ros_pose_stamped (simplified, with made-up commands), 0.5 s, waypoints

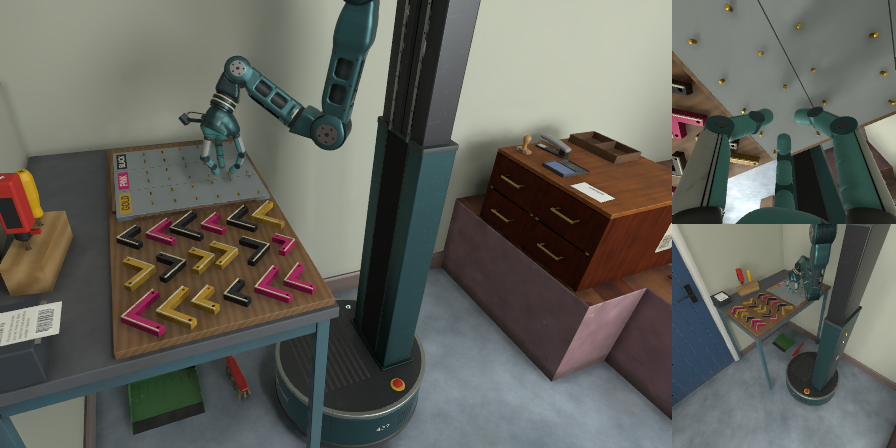R 368 -140 946, 0 0 -100, -87 -49 0, 30, tips 0 -24 152, 20 12 153, -20 12 153. Base. Camera 560 945 1487, -37 -75 -55, -91 40 6
pose: {position: {x: 0.3685, y: -0.1399, z: 0.9464}, orientation: {x: -0.862, y: 0.506, z: 0.001, w: 0.000}}
gripper: {position: 0.0301}
thumb: {thumb_x: 0.0000, thumb_y: -0.0238, thumb_z: 0.1524}
index: {index_x: 0.0200, index_y: 0.0116, index_z: 0.1527}
middle: {middle_x: -0.0200, middle_y: 0.0116, middle_z: 0.1527}
base: {forward: 0.0000, left: 0.0000, turn_left: 0.000}

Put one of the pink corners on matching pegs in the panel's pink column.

pose: {position: {x: 0.3683, y: -0.1399, z: 0.9322}, orientation: {x: -0.862, y: 0.506, z: 0.000, w: 0.000}}
gripper: {position: 0.0307}
thumb: {thumb_x: 0.0000, thumb_y: -0.0240, thumb_z: 0.1525}
index: {index_x: 0.0205, index_y: 0.0115, index_z: 0.1529}
middle: {middle_x: -0.0205, middle_y: 0.0115, middle_z: 0.1529}
